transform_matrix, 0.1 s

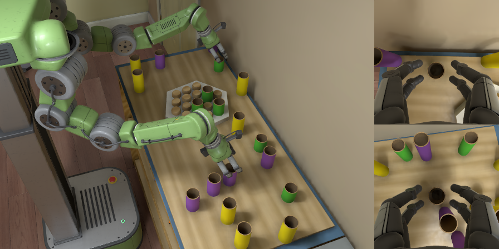R 537 -404 123, 47 -4 -88, -9 -100 -1, 56, tips 19 -36 147, 18 36 146, -18 36 146, -18 -36 147. L 734 189 103, 47 0 -88, 1 -100 0, 56, tips 19 36 147, 18 -36 147, -18 -36 146, -18 36 146. Base. Camera 146 -1099 1165, 22 64 -74, 95 -32 0
right matrix: 0.879 -0.095 0.468 0.537 -0.086 -0.995 -0.040 -0.404 0.470 -0.005 -0.883 0.123; gripper: 0.056; thumb: 0.019 -0.036 0.147; index: 0.018 0.036 0.146; middle: -0.018 0.036 0.146; ring: -0.018 -0.036 0.147
left matrix: 0.884 0.009 0.467 0.734 0.007 -1.000 0.004 0.189 0.467 0.000 -0.884 0.103; gripper: 0.056; thumb: 0.019 0.036 0.147; index: 0.018 -0.036 0.147; middle: -0.018 -0.036 0.146; ring: -0.018 0.036 0.146
base: 0.000 0.000 0.000

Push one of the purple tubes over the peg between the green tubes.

right matrix: 0.877 -0.095 0.472 0.536 -0.081 -0.995 -0.049 -0.404 0.474 0.005 -0.880 0.113; gripper: 0.052; thumb: 0.019 -0.033 0.147; index: 0.018 0.033 0.146; middle: -0.018 0.033 0.146; ring: -0.018 -0.033 0.147
left matrix: 0.884 0.009 0.467 0.734 0.008 -1.000 0.003 0.189 0.467 0.001 -0.884 0.103; gripper: 0.057; index: 0.018 -0.037 0.147; ring: -0.018 0.035 0.146
